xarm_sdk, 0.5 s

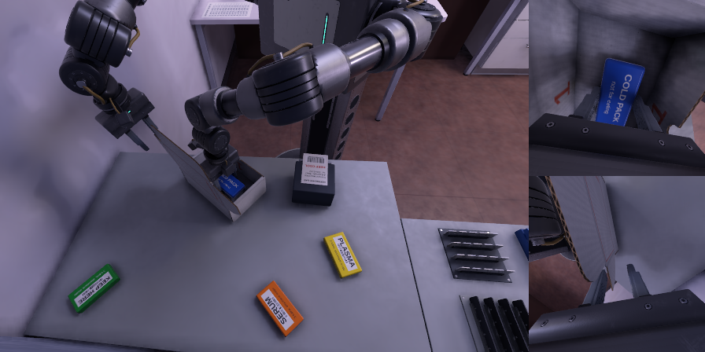R 625 -82 232, -15 10 -98, 99 7 -14, 36. L 511 30 30, -1 0 -100, -100 -4 1, 58. Base. Camera 721 458 701, -38 -43 -82, -70 71 -5
right.set_servo_cartesian([624.9, -82.4, 231.6, -171.8, -6.0, 93.0])
right.set_gripper_position(279)
left.set_servo_cartesian([510.8, 30.0, 29.6, 179.6, -0.1, -87.6])
left.set_gripper_position(446)
base.move(0.0, 0.0, 0.0)

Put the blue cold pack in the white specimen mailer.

right.set_servo_cartesian([624.6, -83.2, 231.7, -171.8, -6.0, 93.0])
left.set_servo_cartesian([510.3, 29.1, 16.7, 180.2, -0.3, -87.7])
left.set_gripper_position(554)
